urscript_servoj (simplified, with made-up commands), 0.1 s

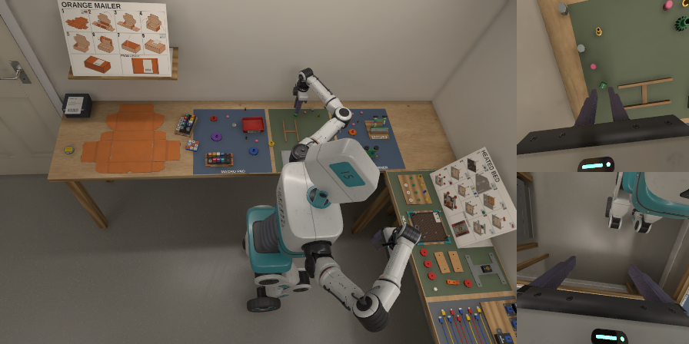R joints -11 136 44 121 -39 86 -128, 303 -217 1064, 0 0 -100, 0 100 0, 128. L joints 91 39 88 81 -90 -92 59, 151 721 859, 0 0 -100, -2 -100 0, 27. Torso joints 280. Base. Camera -340 -582 2394, 13 50 -86, 99 -9 10
right: servoj([-0.1943, 2.3716, 0.7720, 2.1135, -0.6770, 1.4940, -2.2279])
right: rq_move(0)
left: servoj([1.5884, 0.6741, 1.5327, 1.4107, -1.5763, -1.6007, 1.0332])
left: rq_move(201)
set_torso([0.280])
set_base([0.000, 0.000, 0.0000])

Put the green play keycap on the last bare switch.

left: servoj([1.5773, 0.6744, 1.5485, 1.4104, -1.5693, -1.5911, 0.9200])
set_base([0.000, 0.000, -0.0003])
